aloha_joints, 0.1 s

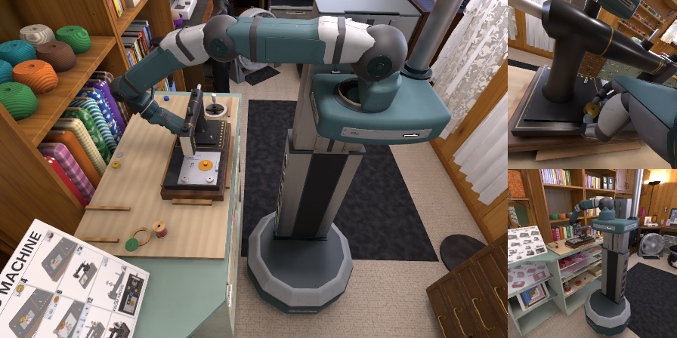R joints 100 84 42 98 -157, -46 -495 955, -21 19 -96, 47 88 7, 12, tips 18 27 108, 18 64 107, 6 45 69. Torso joints 837. Base. Camera 662 -268 1606, -66 1 -75, -1 100 2
[1.748, 1.468, 0.732, 1.705, -2.741, 0.13, 0.018, 0.027, 0.108, 0.018, 0.064, 0.107, 0.006, 0.045, 0.069, 0.837, 0.000, 0.000, 0.000]

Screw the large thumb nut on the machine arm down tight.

[1.749, 1.462, 0.745, 1.695, -2.740, 0.18, 0.018, 0.025, 0.106, 0.018, 0.070, 0.108, 0.006, 0.045, 0.068, 0.837, 0.000, 0.000, 0.000]
